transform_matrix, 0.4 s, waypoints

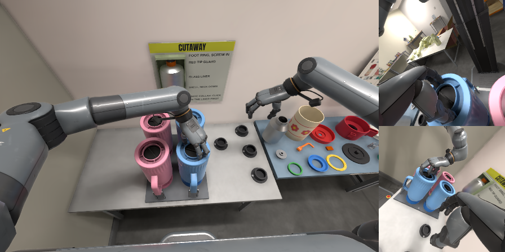R 542 -312 379, 0 0 -100, 20 98 0, 60, tips 17 8 124, 27 85 125, 6 85 125, -13 40 67. L 442 -34 309, 0 -3 -100, 75 66 -1, 70, tips 18 -4 124, 28 -90 125, 6 -91 124, -13 -40 67. Base. Camera 122 -3 869, 61 -3 -79, -5 -100 0
right matrix: -0.980 0.201 0.004 0.542 0.201 0.980 0.000 -0.312 -0.004 0.000 -1.000 0.379; gripper: 0.060; thumb: 0.017 0.008 0.124; index: 0.027 0.085 0.125; middle: 0.006 0.085 0.125; ring: -0.013 0.040 0.067
left matrix: -0.660 0.751 0.003 0.442 0.751 0.660 -0.025 -0.034 -0.021 -0.014 -1.000 0.309; gripper: 0.070; thumb: 0.018 -0.004 0.124; index: 0.028 -0.090 0.125; middle: 0.006 -0.091 0.124; ring: -0.013 -0.040 0.067
base: 0.000 0.000 0.000

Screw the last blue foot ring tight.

right matrix: -0.980 0.201 0.002 0.544 0.201 0.980 0.001 -0.313 -0.001 0.002 -1.000 0.378
left matrix: -0.202 0.979 -0.002 0.442 0.979 0.202 -0.005 -0.034 -0.005 -0.002 -1.000 0.298; gripper: 0.081; thumb: 0.016 0.003 0.123; index: 0.028 -0.094 0.124; middle: 0.006 -0.092 0.126
